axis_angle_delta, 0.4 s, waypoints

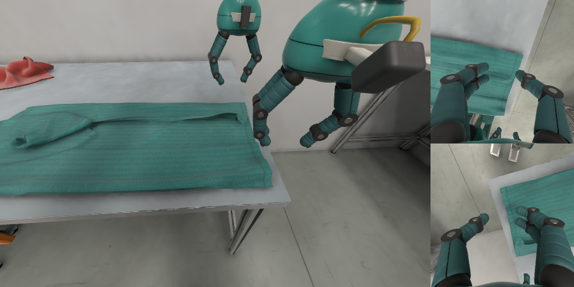R 373 7 250, -2 5 -100, -30 95 5, 46, tips 0 -32 146, 12 31 147, -12 31 146. L 542 160 254, -3 3 -100, 58 -81 -4, 45, tips 0 32 146, 12 -31 147, -12 -31 146. Base. Head 26 46. Camera 181 35 398, 63 30 -72, 43 -90 0

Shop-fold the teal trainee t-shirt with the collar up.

right position: -1.9 2.2 -5.2; rotation: 0.16 0.04 0.99 12.3; gripper: 4.6; thumb: 0.0 0.0 0.0; index: 0.0 0.0 0.0; middle: 0.0 0.0 0.0
left position: 0.8 -2.7 -5.3; rotation: 0.24 0.17 -0.96 6.1; gripper: 4.6; thumb: 0.0 0.0 0.0; index: 0.0 0.0 0.0; middle: 0.0 0.0 0.0
base: 0.0 0.0 0.0
head: -0.1 0.0
